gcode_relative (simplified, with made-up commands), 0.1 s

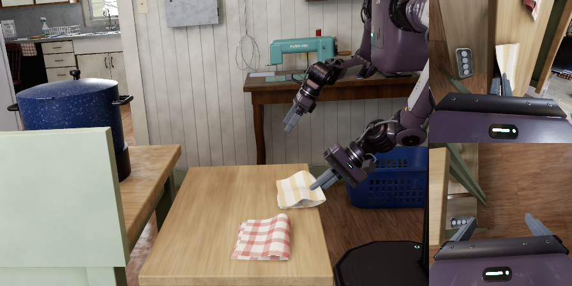R 404 -121 794, 56 0 -83, 0 -100 0, 110. L 349 336 742, 76 1 -65, 65 0 76, 2. Camera 449 1464 1224, 13 -95 -29, -99 -11 -8

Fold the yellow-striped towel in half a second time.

T2 G91 G1 X-2.3 Y-0.3 Z-1.9 A-0.2 B-0.1 C0.0 S42.2
